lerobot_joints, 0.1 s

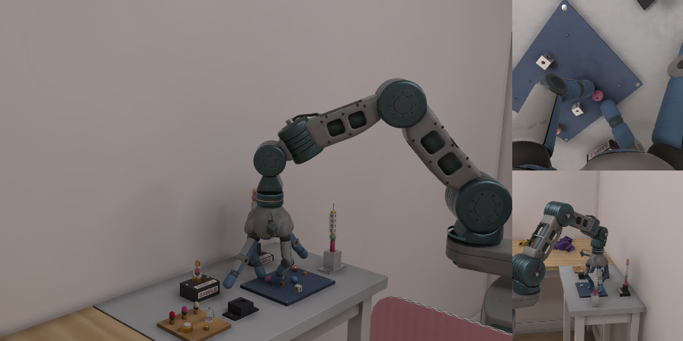R joints -4 -26 33 90 0 57 38, 601 232 27, 0 0 -100, 99 -14 0, 20, tips 0 -19 158, 124 0 138, 0 19 157, -124 0 138. Torso joints 520. Camera -74 1249 521, 56 -80 -21, -82 -57 1
{"j1.pos": -4.4, "j2.pos": -25.9, "j3.pos": 33.0, "j4.pos": 89.5, "j5.pos": -0.1, "j6.pos": 57.4, "j7.pos": 38.4, "grip.pos": 12, "thumb_x.pos": 0.0, "thumb_y.pos": -19.3, "thumb_z.pos": 157.6, "index_x.pos": 123.8, "index_y.pos": 0.0, "index_z.pos": 138.3, "middle_x.pos": 0.0, "middle_y.pos": 19.4, "middle_z.pos": 157.4, "ring_x.pos": -123.8, "ring_y.pos": 0.0, "ring_z.pos": 138.3, "t1.pos": 520.2}

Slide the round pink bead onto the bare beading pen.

{"j1.pos": -4.3, "j2.pos": -25.9, "j3.pos": 33.2, "j4.pos": 89.6, "j5.pos": -0.1, "j6.pos": 57.1, "j7.pos": 38.4, "grip.pos": 12, "thumb_x.pos": 0.0, "thumb_y.pos": -19.3, "thumb_z.pos": 157.6, "index_x.pos": 124.0, "index_y.pos": 0.0, "index_z.pos": 138.9, "middle_x.pos": 0.0, "middle_y.pos": 19.5, "middle_z.pos": 157.3, "ring_x.pos": -124.0, "ring_y.pos": 0.0, "ring_z.pos": 138.9, "t1.pos": 520.2}
